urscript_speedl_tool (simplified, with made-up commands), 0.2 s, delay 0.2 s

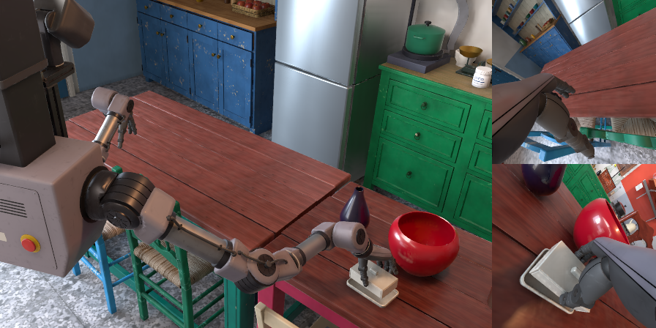R 399 1061 1091, 17 97 -19, 75 0 66, 68, tips 15 9 125, 25 93 127, 5 92 125, -15 91 121, -37 88 109. L -435 877 1609, -3 100 -2, -19 -3 -98, 96, tips 15 12 123, 26 -105 124, 5 -106 125, -16 -106 122, -40 -102 103. Base. Camera 1898, 1 52 85, 100 -1 0

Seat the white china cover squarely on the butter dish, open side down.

right: speedl(in_tool([-0.002, -0.002, 0.023, 0.05, 0.05, -0.15]), a=5)
right: rq_move(113)
right: set_thumb([0.000, 0.000, 0.000])
right: set_index([0.000, 0.000, 0.000])
right: set_middle([0.000, 0.000, 0.000])
right: set_ring([0.000, 0.000, 0.000])
right: set_little([0.000, 0.000, 0.000])
left: speedl(in_tool([0.000, 0.000, 0.000, 0.00, 0.00, 0.00]), a=5)
left: rq_move(0)
left: set_thumb([0.000, 0.000, 0.000])
left: set_index([0.000, 0.000, 0.000])
left: set_middle([0.000, 0.000, 0.000])
left: set_ring([0.000, 0.000, 0.000])
left: set_little([0.000, 0.000, 0.000])
set_base([0.000, 0.000, 0.00])
